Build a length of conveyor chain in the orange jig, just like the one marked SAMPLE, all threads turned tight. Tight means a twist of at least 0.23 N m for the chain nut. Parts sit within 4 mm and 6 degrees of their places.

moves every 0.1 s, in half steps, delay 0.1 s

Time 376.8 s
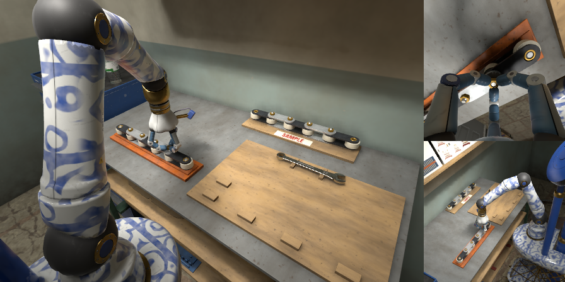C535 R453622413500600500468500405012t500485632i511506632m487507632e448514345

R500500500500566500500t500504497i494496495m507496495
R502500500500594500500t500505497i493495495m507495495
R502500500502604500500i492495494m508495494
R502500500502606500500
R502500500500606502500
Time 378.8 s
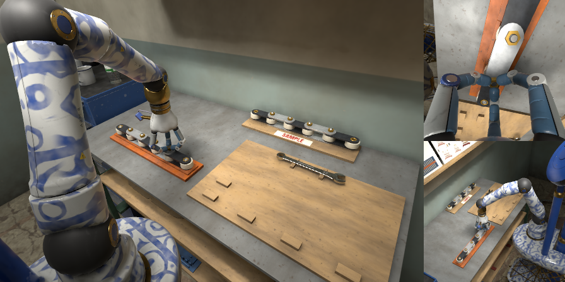C535 R453622413500600499583500555012t500485632i513506632m488507631e434514347

R500500498502606500500i490496493
R500500498500606500500e474504504
R500500498500606500500
R500500498500606500500
R500498498500606500500i491496494
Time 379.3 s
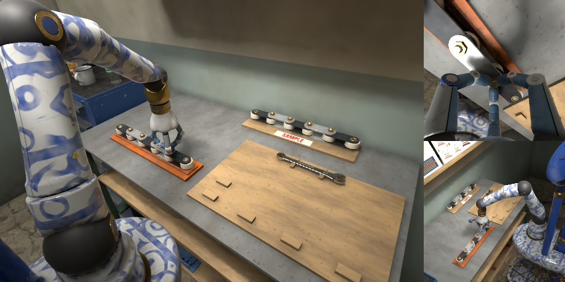C535 R453622413500600500586500449012t500485632i512506632m487506631e427515349

R498500500500606500500
R498500500500606500500
R498500500500606500500e467510508
R498498500500606500500
R498498500500600500500
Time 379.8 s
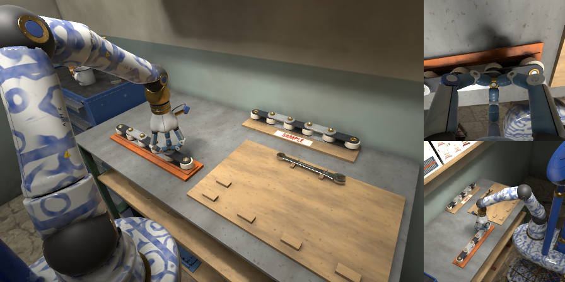C535 R453622412500600499501499400012t500485632i511506632m487506631e420518351

R498500500500562500500
hold
R500500502500502500500
hold
Rt500504498i494496496m505497497
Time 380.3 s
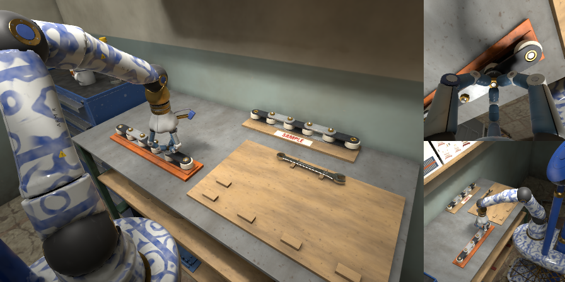C535 R453622412500600500473500404012t500485632i511506632m487506631e417519352

Rt500501499i498499499m502499499
R498498500500496500500t500499500i501500500m499500500
R498498500500492500500t500498500i501501500m499500500
R500500500500488500500t500498500i501501500m498501500
R500500500500474500500t500497500i501501499m498501500
R500500500500454500500t500497500i503501499m497502500
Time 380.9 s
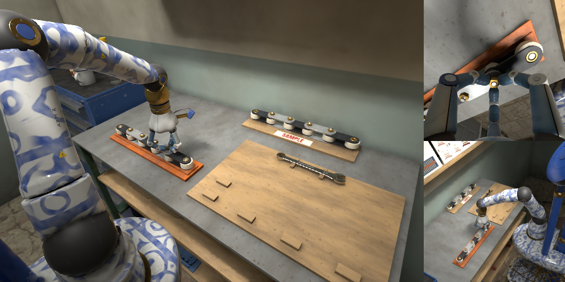C535 R453622413500600500481500402017t500483632i513508633m485507632e418518351

R502500500500426498500i503501499
R500500500500404498500
R500500500500396500500i502502500
R502500500500396500500i501501501
R502498500500396500500t500499501i501501501m499501501
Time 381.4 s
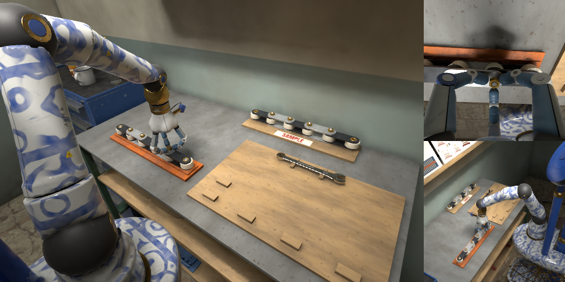C535 R453622413500600500558499419023t500480632i517509632m483509632e425516349

R500498500500396500500
R500500500500396500500
R500500500500396500500
R500498500500396500500e513498496
R500500500500396500500
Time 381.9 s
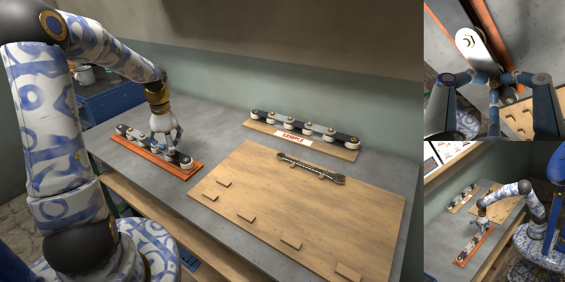C535 R453622413500600500600500505024t500479633i517510633m482510633e431514348

R502500500500396500500
R502500500500394500500
R500500498500394498500
R500500498498396498500
R500500500498396500500
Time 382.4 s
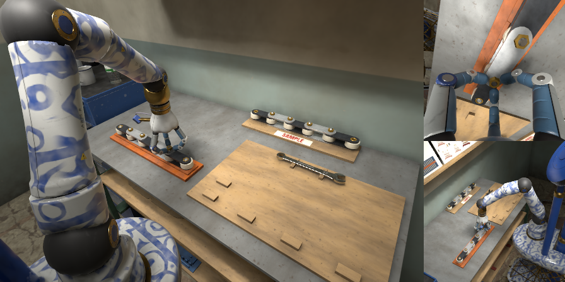C535 R453622413501600500557500582024t500479633i517510633m482510633e435514347

R500500500500396500500
R500498500500396500500
R500498500498394500500
R500500500498394500500
R500500500500396500500
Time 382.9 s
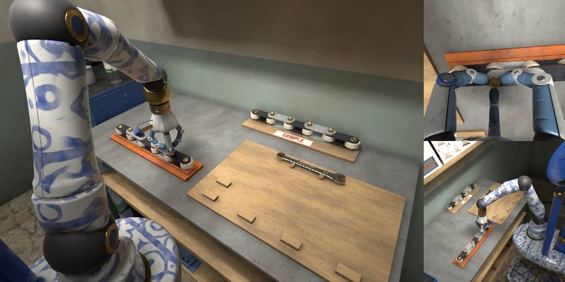C535 R453622413500600499452501588024t500479633i517510633m482510633e440514346

R502500500500396500500
R500500500500396500500
R500500500500396500500e506500499
R500500498500396498500
R500500500500394498500
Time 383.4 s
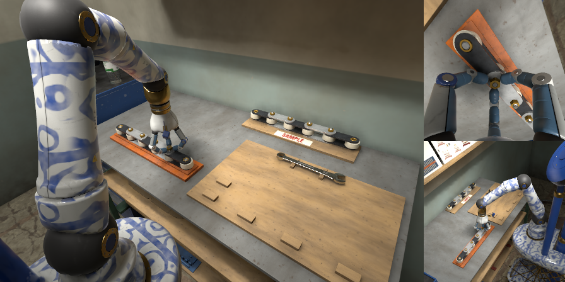C535 R453622413500600500400500507024t500479633i517510633m482510633e443514345

R502500500500394500500
R500500500498396500500
R500500498498396500500
R500500500500396500500
R502500500500402500500
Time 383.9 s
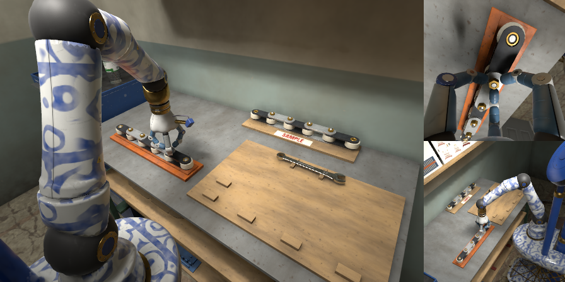C535 R453622413500600499433500426024t500479633i517510633m482510633e447514345

R500500500500440500500
R500500500500480500500
hold
hold
hold
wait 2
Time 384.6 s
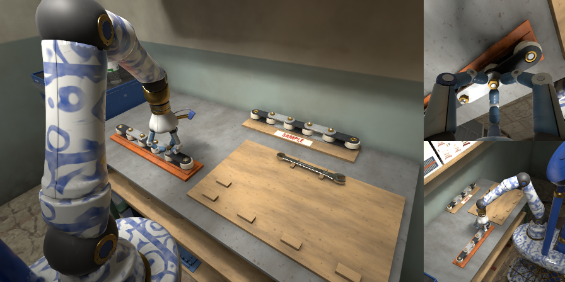C535 R453622413500600499474500403024t500479633i517510633m482510633e449514345

R498496500t500506500i496498500m505498500
R496492501
Ri496498500m505497500
R500498502500502500500i496497500m505497500
Rt500499500i496497500m505497500
R500500500500506500500t500500499i499500499m501499499
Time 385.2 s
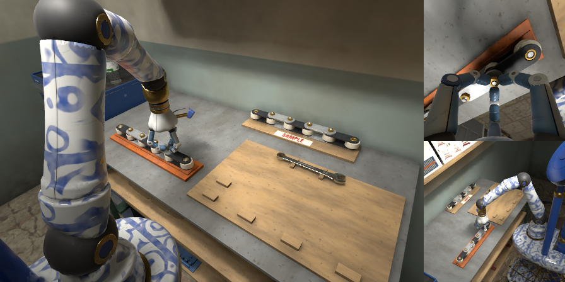C535 R453621413500600499473500404014t500485633i513507633m487507634e449514344

R500500500500524500500t500503498i496498497m504497496
R500500500500546500500t500506496i493496494m507496493
R500500500502574500500t500507496i491495494m509494493
R500500500502594500500t500505497i492496495m508495495
R500500500500604500500t500506496i492495494m509495494
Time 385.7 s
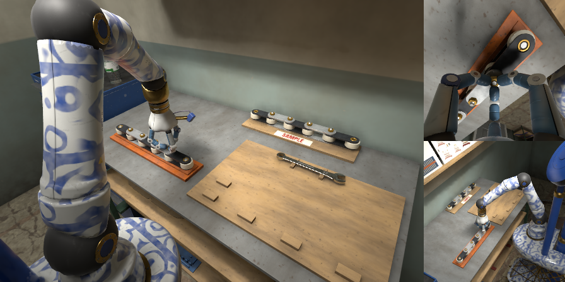C535 R453621413501600500434500425012t500486632i512507632m488506632e447513344

R500500500500606502500
R500500500500606500500m509496494e480500503
R500500500500606500500t500506497
R500500500500604500500
R500500500502604500500
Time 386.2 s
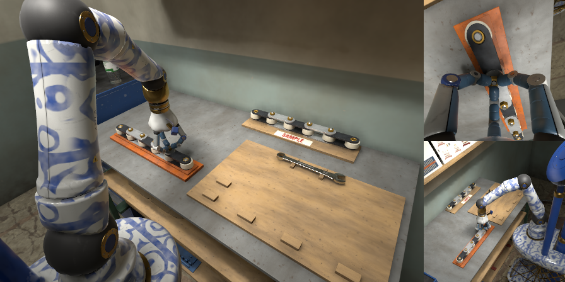C535 R453621413500600500401500516011t500486632i512507632m488506632e442514345

R500500500502606500500
R500500500500606502500
R500500500500606502500
R500500500500606500500
R500500500500604500500e481500505
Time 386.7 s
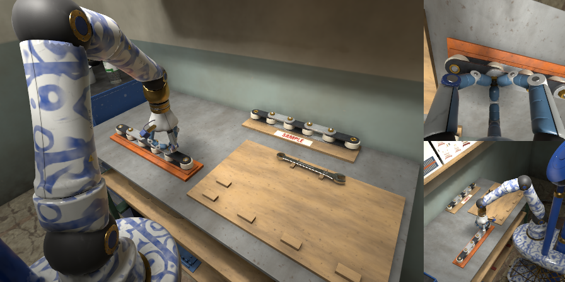C535 R453621413500600500461500592011t500486632i512507632m488507632e439514346

R500500500500604500500
R498500500500606500500
R498500500502606500500
R498500500502606500500
R498500500500604502500
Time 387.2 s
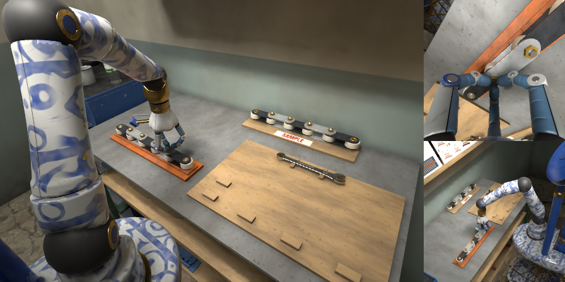C535 R453621413501600500558500582011t500486632i512507632m488507632e435514347

R498500500500604502500
R498500500500606500500
R498500500500606500500e474504504
R498500500500604500500
R498500500500604500500
